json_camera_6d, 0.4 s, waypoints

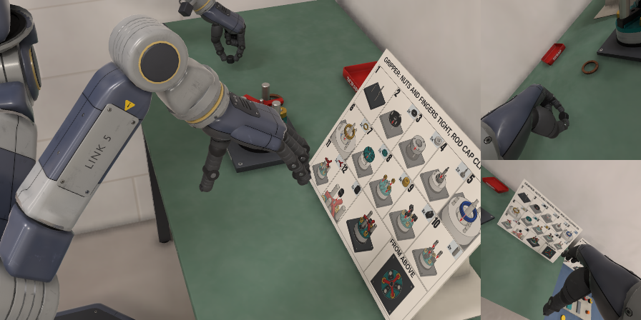R 14 18 820, 2 77 64, 96 -19 20, 96, tips 15 -12 123, 21 106 124, 4 106 125, -13 107 122, -28 104 102. L -26 -259 1591, 3 77 64, -100 -2 7, 6, tips 15 -33 124, 15 -62 125, 6 -44 64, -10 -41 57, -22 -41 52. Base. Camera 865, -2 -77 -64
{"right": {"position": [0.014, 0.018, 0.820], "rotation": [-0.278, -0.607, 0.744, 0.960, -0.192, 0.203], "gripper": 0.096, "thumb": [0.015, -0.012, 0.123], "index": [0.021, 0.106, 0.124], "middle": [0.004, 0.106, 0.125], "ring": [-0.013, 0.107, 0.122], "little": [-0.028, 0.104, 0.102]}, "left": {"position": [-0.026, -0.259, 1.591], "rotation": [-0.070, 0.638, -0.767, -0.997, -0.024, 0.071], "gripper": 0.006, "thumb": [0.015, -0.033, 0.124], "index": [0.015, -0.062, 0.125], "middle": [0.006, -0.044, 0.064], "ring": [-0.010, -0.041, 0.057], "little": [-0.022, -0.041, 0.052]}, "base": [0.000, 0.000, 0.000]}

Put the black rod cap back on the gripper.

{"right": {"position": [0.015, 0.019, 0.820], "rotation": [-0.278, -0.608, 0.744, 0.960, -0.192, 0.202], "gripper": 0.096, "thumb": [0.015, -0.012, 0.123], "index": [0.021, 0.106, 0.124], "middle": [0.004, 0.106, 0.125], "ring": [-0.013, 0.107, 0.122], "little": [-0.028, 0.104, 0.102]}, "left": {"position": [-0.007, -0.233, 1.496], "rotation": [-0.050, 0.638, -0.768, -0.998, -0.013, 0.055], "gripper": 0.000, "thumb": [0.015, -0.042, 0.122], "index": [0.016, -0.052, 0.122], "middle": [0.006, -0.045, 0.063], "ring": [-0.010, -0.043, 0.055], "little": [-0.021, -0.042, 0.051]}, "base": [0.000, 0.000, 0.000]}
